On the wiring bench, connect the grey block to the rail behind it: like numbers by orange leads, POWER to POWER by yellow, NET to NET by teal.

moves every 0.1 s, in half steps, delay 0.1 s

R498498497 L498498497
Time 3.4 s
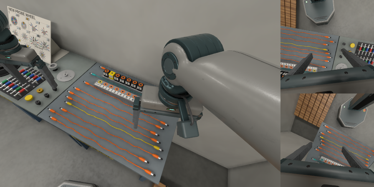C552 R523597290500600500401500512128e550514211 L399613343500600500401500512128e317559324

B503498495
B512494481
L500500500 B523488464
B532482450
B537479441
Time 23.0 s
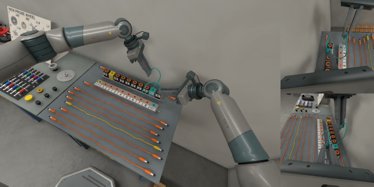C552 R537629355440563549563498578013e580591236 L527623382557582490480502402013e408577359

R490602502515504522500 L532586483493496475500
R493596499 L515586491497498484500
R496582497 L504578494
R496562497 L498558496
R497542499 L496542497
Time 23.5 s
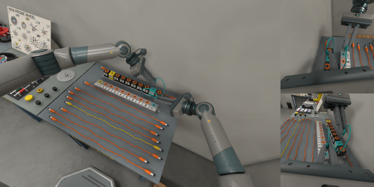C552 R536647355433549556564500577013e575607232 L535638379570571487482500402013e407594357

R497522499
R497508499500500500500
hold
hold
hold
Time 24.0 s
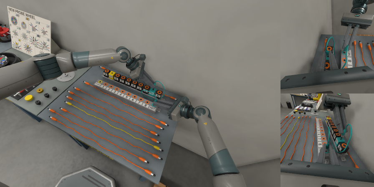C552 R536654355433549556565500576013e574610232 L535645379570570488482500402013e407597355

L497498499
hold
R496496500
hold
hold
R496498500
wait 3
R497502499 L496502497499500498500
R497506499 L496506500
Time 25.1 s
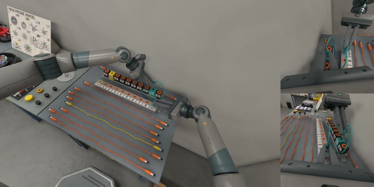C552 R535654355433549556565500576013e574610233 L535645379570570488482500402013e408597355

R497512499 L496512500
R497516499 L496516500
R497520499 L496518497
R497524499e493510508 L497522499
R497528499e493510508 L497526499498500501500
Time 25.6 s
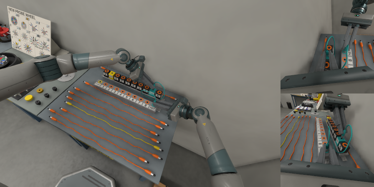C552 R535656355433548556564500577013e573612233 L534647379571570487482500402013e407599355

R497530499e493510508 L497528499
R497530499499500498500e494510507
hold
R497516499 L499514498
R497510499 L497504499
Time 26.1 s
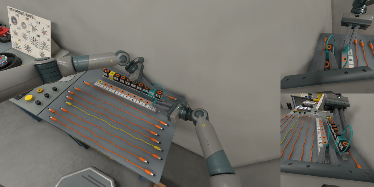C552 R535658355433547557564499577013e572613233 L534650379572569487483500402013e408601354

R497504499 L497496499
R497498499 L497492499
R497496499 L497490499
hold
hold
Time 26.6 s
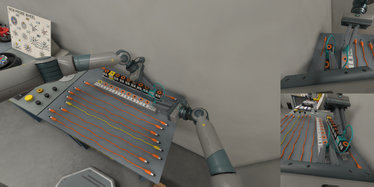C552 R535658355433548556564500577013e573612233 L535650379570570487482499402013e408600354

L496496497
hold
hold
hold
R497496499500500500510 L495496498500500500510
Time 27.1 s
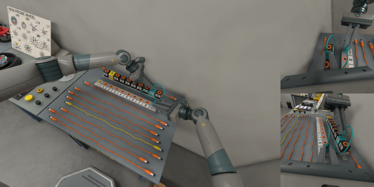C552 R535658355433548556564500577013e573611233 L535650379570570487482499402013e408600354

R497496499500500500509 L495496498500500500509
hold
hold
R499498498 L497498499
R506482493 L491478500
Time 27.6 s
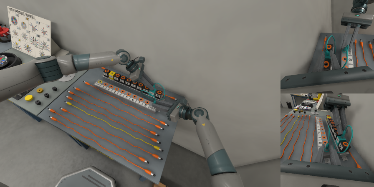C552 R535657355433548556564500577022e573611233 L534649379570570487482499402022e408600355

R515460484 L481450502
R522426485497498495500 L467422509504502505500
R522400490495496485500 L456406519507506510500
R520382504491494476500 L449404528513510518500
R514376516487492468500 L445412537515512526500
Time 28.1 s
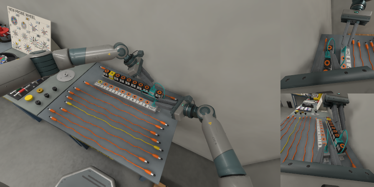C552 R539648353434551555564499577022e576605231 L530639380568572488481501402022e404593358

R516386524485490463500 L439424540517514532500
R516404525481488460509 L431440546518514534511
R523434525480488458500 L419460549521516534500
R526460523481488456500 L407478555522516536500
R532486520481488456500 L395496558522516538500
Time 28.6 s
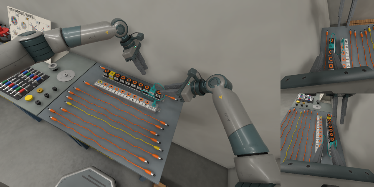C552 R543627358446572544557492582031e579586243 L518625389551586492471508405033e405575361

R536500520481488456500 L389506559522516538500
R540510519480488454500 L385512561522516538500
R540512519480488454500 L381516563522516538500
R540512519482488453500 L382514564522516538500
R542512518482486453500 L381514563522516538500
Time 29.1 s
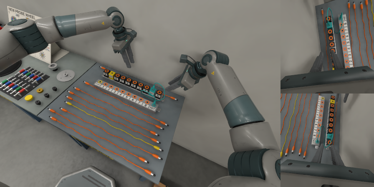C552 R550626362466589530547488588031e574575258 L498625401528596501458513410033e401567362

R542512518480486454500 L384512564522516538500
R542512518480488454500 L382512564522516538500
R541510521480488454500 L384512564522518538500
R542510520482488453500 L384510564523516540500
R540514519482486453500 L389516561522516538500
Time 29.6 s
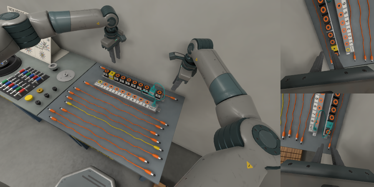C552 R560630367498599514532487594031e566568272 L471629416500599517443514419033e396563364

R539522517482486453500 L396526560522516538500
R535540517480488454500 L407544560522516538500
R530560517481488456500 L422562555522516536500
R526584517482488458500 L438586551522516536500
R523602516484488457500 L452602547521516534500
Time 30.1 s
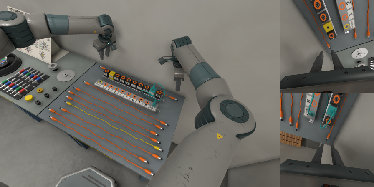C552 R568636371530596502520492598031e555567284 L450636430477591533431509429033e392564365

R518606514486488460500 L464604541519514531500
R511598510486490467500 L473596533517512527500
R507574506491492476500 L482574524514510520500
R504552503494494483500 L487550515511508515500
R500528500 L493526508
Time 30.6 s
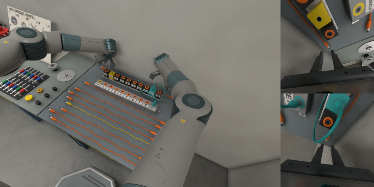C552 R572657374553584495511499599031e542578294 L443657438462580547423501436033e399577363

R499512498
hold
hold
hold
hold
